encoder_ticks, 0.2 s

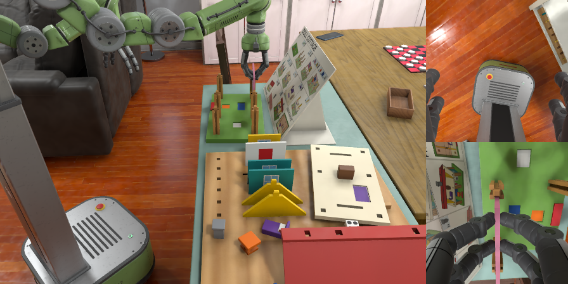R joints 21 38 33 33 132 132 -21, 620 -404 169, -1 1 -100, -67 74 1, 0, tips 18 -7 147, 18 9 147, -18 8 147, -18 -8 146. L joints -13 -38 78 73 121 147 -126, 400 124 128, 0 0 -100, 17 -98 0, 126, tips 18 74 147, 18 -74 147, -18 -74 147, -18 74 147. Torso joints 700. Base. Camera -278 -1128 679, 56 60 -57, 71 -71 -4
2287,2475,2427,2428,3548,3549,1805,0,18,-7,147,18,9,147,-18,8,147,-18,-8,146,1903,1610,2935,2875,3425,3717,611,126,18,74,147,18,-74,147,-18,-74,147,-18,74,147,700,0,0,2048

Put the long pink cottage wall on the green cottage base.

2287,2470,2385,2447,3581,3494,1835,0,18,12,137,18,-17,133,-18,-16,133,-18,15,133,1903,1610,2935,2876,3425,3717,611,126,18,74,147,18,-74,147,-18,-74,147,-18,74,147,700,0,0,2048
